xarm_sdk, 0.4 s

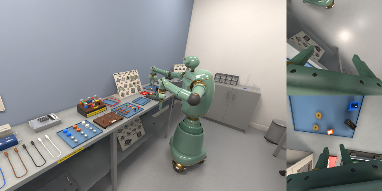R 509 -371 100, 0 0 -100, -98 18 0, 32. L 433 331 124, 1 0 -100, -1 100 0, 110. Base. Camera 535 1407 627, 4 -93 -37, -100 -7 7
right.set_servo_cartesian([509.4, -371.1, 99.6, -179.9, 0.0, -100.5])
right.set_gripper_position(245)
left.set_servo_cartesian([432.7, 330.6, 123.5, -179.9, 0.4, -179.7])
left.set_gripper_position(850)
base.move(0.0, 0.0, 0.0)

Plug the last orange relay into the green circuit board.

right.set_servo_cartesian([509.8, -409.2, 68.0, -179.7, -0.3, -96.8])
left.set_servo_cartesian([432.8, 330.6, 123.1, -179.9, 0.3, -179.7])
base.move(-0.1, -0.1, 0.0)
